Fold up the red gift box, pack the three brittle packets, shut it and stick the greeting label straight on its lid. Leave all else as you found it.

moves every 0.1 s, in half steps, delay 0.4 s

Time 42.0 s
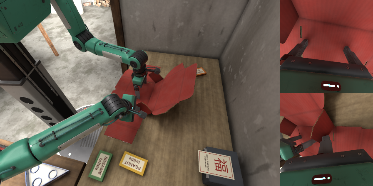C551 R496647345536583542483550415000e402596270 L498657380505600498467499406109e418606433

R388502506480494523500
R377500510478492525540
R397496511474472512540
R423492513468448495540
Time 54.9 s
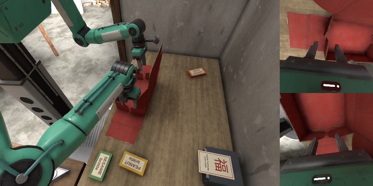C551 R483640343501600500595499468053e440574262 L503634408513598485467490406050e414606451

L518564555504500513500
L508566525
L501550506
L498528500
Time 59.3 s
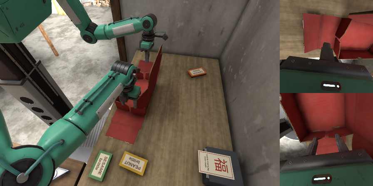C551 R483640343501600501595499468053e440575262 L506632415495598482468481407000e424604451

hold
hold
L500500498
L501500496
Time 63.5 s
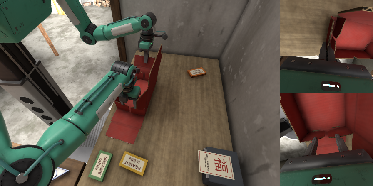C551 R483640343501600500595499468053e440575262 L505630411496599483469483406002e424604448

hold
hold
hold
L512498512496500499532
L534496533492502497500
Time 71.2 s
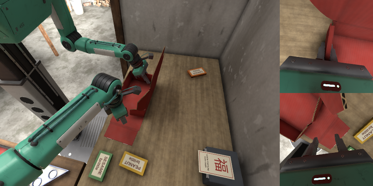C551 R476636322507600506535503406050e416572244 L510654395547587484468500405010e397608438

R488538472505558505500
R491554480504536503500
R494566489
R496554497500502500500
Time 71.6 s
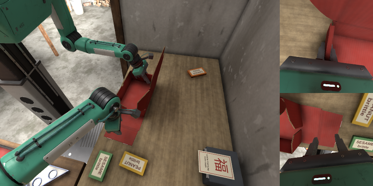C551 R473642313505600509490509401050e406573242 L510654395547587484468500405010e397608438

R498530500
R500518500
R500514502
R500514502
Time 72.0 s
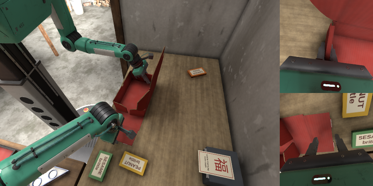C551 R471654309505599510468511406050e402576244 L510654395547587484468500405010e397608438

hold
hold
L495512503500500500500
L495512505
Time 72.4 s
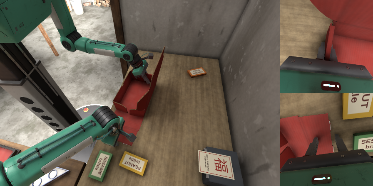C551 R471657309505599509468510406050e402577245 L510654395548586484468500405010e398608438

L497520504
L499530504499500496500
L499542504
L499552504
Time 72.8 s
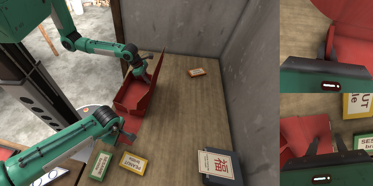C551 R471657309504600508468509406050e403577245 L510654395547587484468500405010e398608438

L499554504
R499514504
hold
hold
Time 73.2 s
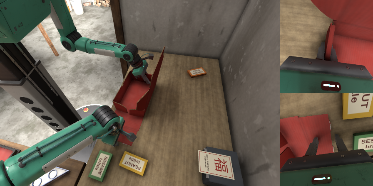C551 R471657309505600508468509406050e403577245 L510655395546587484468500405010e399608438

hold
L501546504
L502538502
L502528502
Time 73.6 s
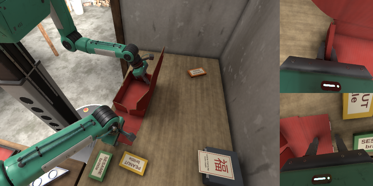C551 R471657309505600508468509406050e403577245 L509656395545588485468500405010e399608438

L502516502
L502508502
L502508502497500492500
hold
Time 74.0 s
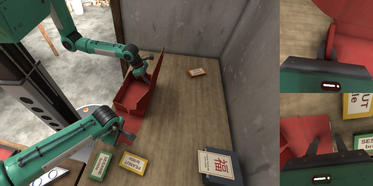C551 R471657309505600508468509406050e403577245 L509656395545588485468500405010e399608438

L499512504
hold
R499512504
R498510514
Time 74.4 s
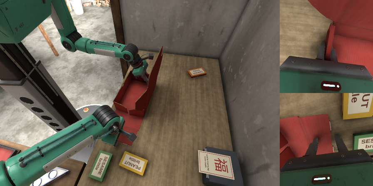C551 R471657309504600508468509406050e403577245 L510655395547587484468500405010e398608438

R499508524504502499500e503506507
R499506532
R501506536
R502506531
R501504522
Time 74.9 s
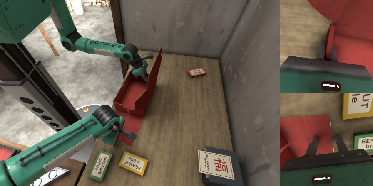C551 R472657310504600507467508406052e403578246 L510655395547587484468500405010e398608438

R501494522507500497500
R501482522
R503466523508500497500
R504456527511500496500
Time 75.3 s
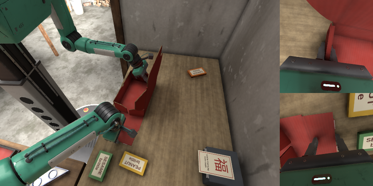C551 R472657312504600507467508406053e405579247 L510655395547587484468500405010e398608438

R507450533519498493500
R510448540528498490500
R513452548534498489500
R515460553534500489500
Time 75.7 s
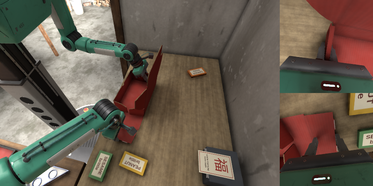C551 R472651314505599509467510406053e405578246 L510655396547586483467500405010e398608439

R514478555525500492500
R511496546
R496530512496500501500
R483560477483500506460
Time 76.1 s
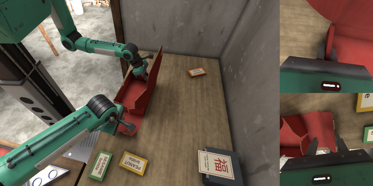C551 R474640320511596527469529410051e402574243 L510655396547586483467500405010e398608439

R483562479489500504460
R493544507502498502460
R500534528508498499472
hold
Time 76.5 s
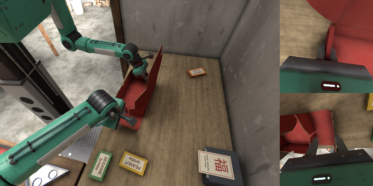C551 R474641320510597522468524408049e403576244 L510655396547586483467500405010e398608439

hold
R495546520
R495536518502500502500
R497520520499500504500
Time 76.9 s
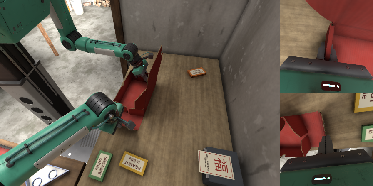C551 R474641319510597520468522408001e403575243 L510655396548586483467500406010e398608439

R498498526497500504500
R502476531496500501500
R507458537496500501500
R511450538496500501500e538504520
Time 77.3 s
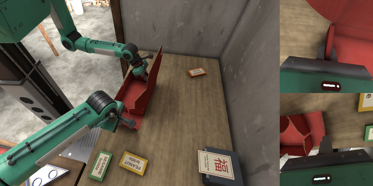C551 R474640321509597521468523408000e404576244 L510655396548586483467500405010e398608439

R509462534496500501500e536506519
R508476525496500499500
R504490517
hold
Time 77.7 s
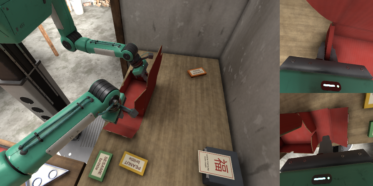C551 R476633328508598518468520407000e410578248 L510655395548586483467500405010e397608439

R498500500
hold
R497500493500500500540
R485502463502502500540
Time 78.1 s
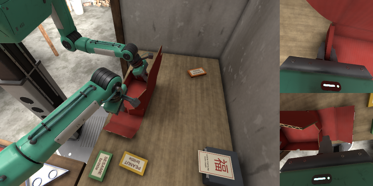C551 R477630331508598516468518407000e413579251 L510655395548586483467500405010e397608439

R474510431506502499540
R469536423521502493520
R473562433534502487500
R484576455530502488500
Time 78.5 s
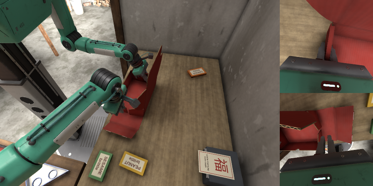C551 R476630328508598517467518407030e411578248 L510655395548586483467500405010e397608439

R494572483517500492500
R504546515
R511514534502500498500
R513488536
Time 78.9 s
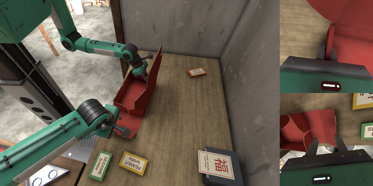C551 R471641314515593535468538413050e395568236 L510655395548586483467500405010e397608439

R510474532
R510472530
R510476530498500502500
R503496519491500505500
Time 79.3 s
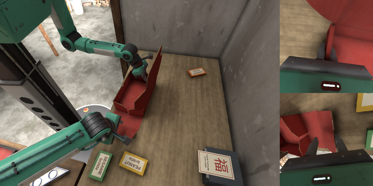C551 R473646318516591538469541414050e395573240 L510655395548586483468500405010e397608439

R497514504483500506500
R495522495479500507500
R493522493479500507460
R494514497485500504460
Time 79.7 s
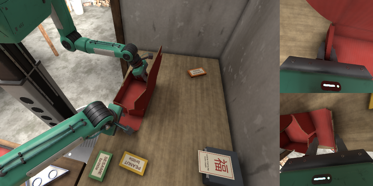C551 R474642323514592536468538413050e399575243 L510655395548586483468500405010e397608439

R498504502494500501460
R498500502500500500478
hold
hold
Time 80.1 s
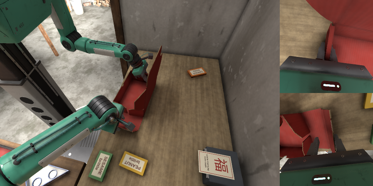C551 R473647322510597523467525409022e402578246 L510655395548586483468500405010e397608439

R499496504
R501484506498500502500
R503470508
R506456517498502502500
R507446523498502502500
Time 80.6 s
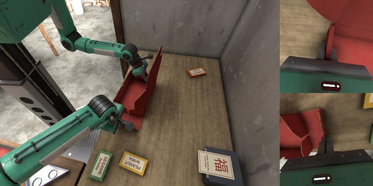C551 R473647322510597522467525409002e402578246 L510655395548586483468500405010e397608439

R512444532496500501500e536502513
R513450538498500502500
R513462536498502502500
R510476530498502502500
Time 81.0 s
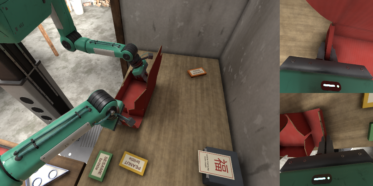C551 R474640324509598519467522408002e405578247 L510655395548586483468500405010e397608439

R506486517
R501494506
hold
hold
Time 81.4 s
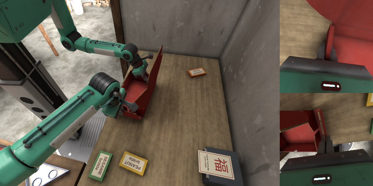C551 R476631330508598516466518408002e412580251 L510655395548586483467499405010e397608439

R498498502500502500520
hold
hold
hold
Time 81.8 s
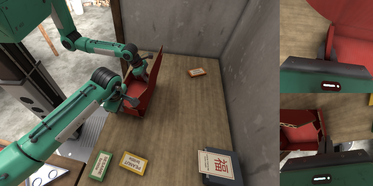C551 R477630332508598516466518408002e413580252 L510655395548586483467499405010e397608439

R502498484500500498532
R503496452501500492500
R499496421504500488500
R494500402504498484500
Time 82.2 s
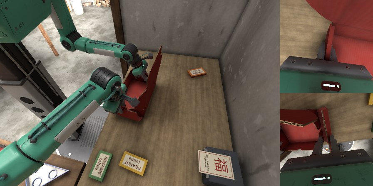C551 R476630331508598516466518408022e413580252 L510655395548586484468500405010e397608438

R484512399505498480500
R475528407505498479500
R479550436509498477500
R493572479516496474500
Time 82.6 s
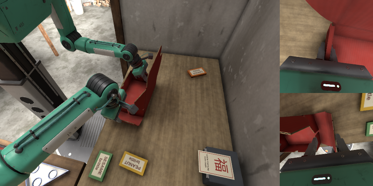C551 R477629319514597518467522408054e403571240 L510655395548586484468500405010e397608438

R511572524524492471500
R522548558531490470500
R530524575535488471500e507530519
R531514581538486473500e532518513
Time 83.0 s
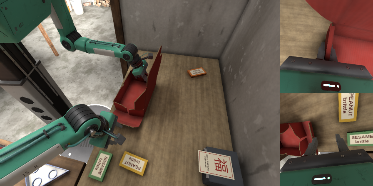C551 R473638303529593524473532409054e389562232 L510655395548586484468500405010e397608439

R528506569536486477500e550504505
R519502547526490486500
R511502536517492492500
R512504530513494496500e546494501
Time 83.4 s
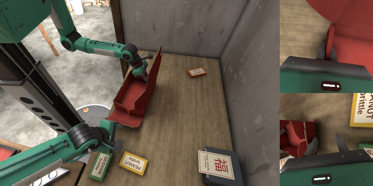C551 R478647314544576547490557418054e390567235 L510655395548586484468500405010e397608438

R513506534513496496500e497534524
R513498536513496496500e471550532
R509490536508496497500e489530521
R509486536500498500500e519506507
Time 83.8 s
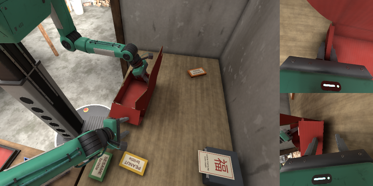C551 R482648322547561563502571430053e401564234 L510655395548586484468500405010e397608439

R506482529493500503500e531490496
R504478529489502504500e509506505
R508474531483506506500e476538527
R509476534477508509503e465562549
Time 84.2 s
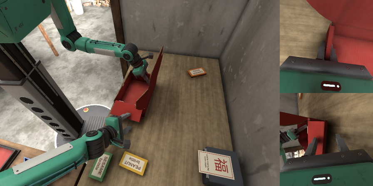C551 R484645328548554569506577436055e398570238 L510655396548586484468500405010e398608439

R514480540470512510500e476572565
R517486547468514512500e499574579
R519494551464516513500e522572588
R513500546460516514500e537566592
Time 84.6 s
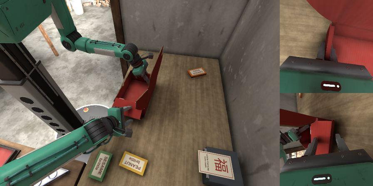C551 R486641335547562563501570429056e396575242 L510655395548586484468500405010e397608439

R501510533451518517500e541556593
R491518517445522516495e545548595
R495530507445522514500
R499540506452520511493
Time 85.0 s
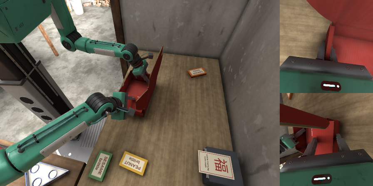C551 R489639344546579540488550414058e399590259 L510655395548586484468500405010e397608439

R504544501467514503500
R504542501480506495490
R500538498493502493491
R498532500499500494490
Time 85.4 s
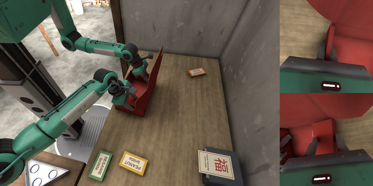C551 R489643346541591498470512405049e408598278 L510655395548586483467500405010e397608439

R497524495501498496486
R494516497502498498490
R493512495500500500490
R493508493500502502490
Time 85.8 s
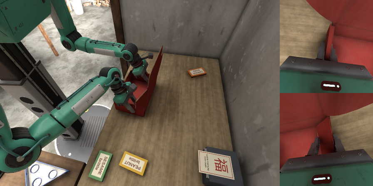C551 R490650344543589483465500407039e408600281 L510654395548586484468500405010e398608439

R493506495502500502490
R495506495502500502490
R494504497500500502491
R496504499500500502492
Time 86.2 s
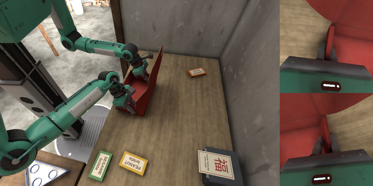C551 R489652342545588483465500406021e406599279 L510655396548586484468500405010e397608439

R496504501500500502494
R498504502500500502494
R497504504500500502495
R497504504500502502495
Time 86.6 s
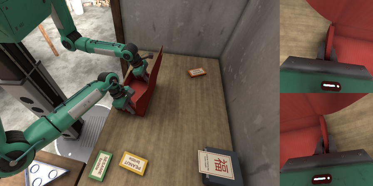C551 R489652341545588484465501406012e405599278 L510655396548586484468500405010e397608439

R497504504500502500495
hold
hold
hold
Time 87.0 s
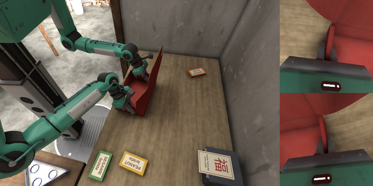C551 R489652341544588484466500406009e405599278 L510655396548586484468500405010e397608439

hold
R499514504500502498508e502500502
R501524504499502494500
R502534502497500493508
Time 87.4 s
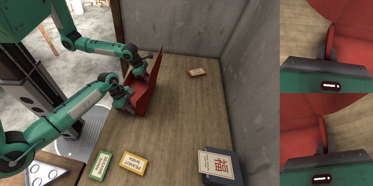C551 R489652341544588484466500406009e405599278 L510655396548586484468500405010e397608439

R502538502499500496508
R502546502500500498508
R502554502498500498508
R502552500499500496500
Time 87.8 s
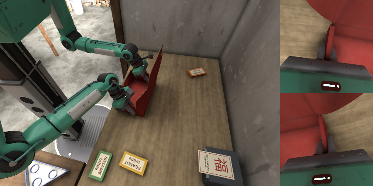C551 R489653341547586482465500406011e405599279 L510655395548586484468500405010e398608439

hold
R504548499
hold
hold
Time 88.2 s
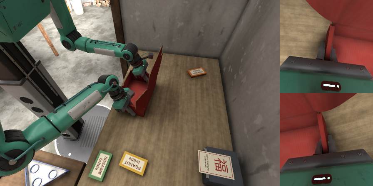C551 R489655341545588483465500406012e406599279 L510655395548586484468500405010e398608439

R504546499
R504536499
R504526499
R506516499
R506508499
R506506501
